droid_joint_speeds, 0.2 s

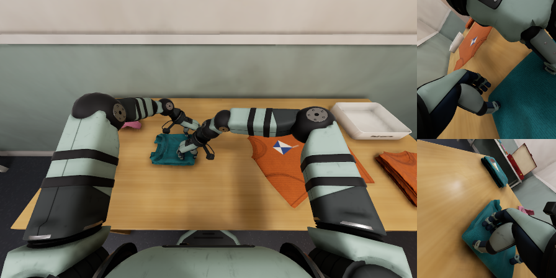R joints 101 13 70 93 34 -14 -93, 447 89 42, 1 1 -100, 0 100 1, 35, tips 13 16 104, 18 64 105, 4 64 105, -10 64 103. L joints 113 4 5 66 -42 -39 -61, 570 77 41, 0 -1 -100, -3 100 -1, 35, tips 13 -16 104, 18 -63 105, 3 -64 105, -10 -64 102. Torso joints 658. Base. Head 0 52. Camera 131 1 584, 61 0 -79, 0 -100 0

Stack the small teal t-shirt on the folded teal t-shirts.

[-0.08, -0.04, -0.06, -0.04, -0.06, 0.05, -0.04, 0.56, 0.000, 0.000, 0.000, 0.000, 0.000, 0.000, 0.000, 0.000, 0.000, 0.000, 0.000, 0.000, -0.10, -0.03, -0.02, -0.06, 0.03, 0.03, -0.02, 0.56, 0.000, 0.000, 0.000, 0.000, 0.000, 0.000, 0.000, 0.000, 0.000, 0.000, 0.000, 0.000, 0.000, 0.000, 0.000, 0.00, 0.00, 0.00]
